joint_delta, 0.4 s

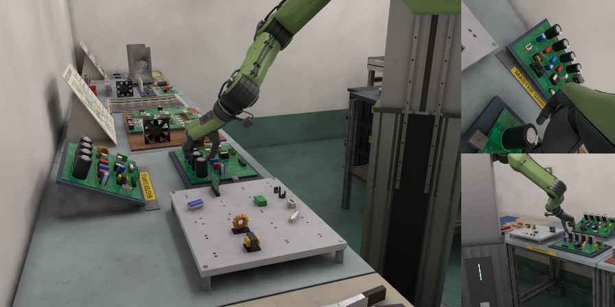R joints -27 48 96 -71 68, 260 -545 35, -32 -24 -92, 60 -80 1, 27, tips 16 18 124, 15 76 125, 7 44 65, -10 42 58. Torso joints 846. Base. Camera 1205 -19 414, -86 -40 -33, -41 91 -2

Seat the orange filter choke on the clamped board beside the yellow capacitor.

R498507513483500502t499497500i500502500m500499508r500499507 B500500500
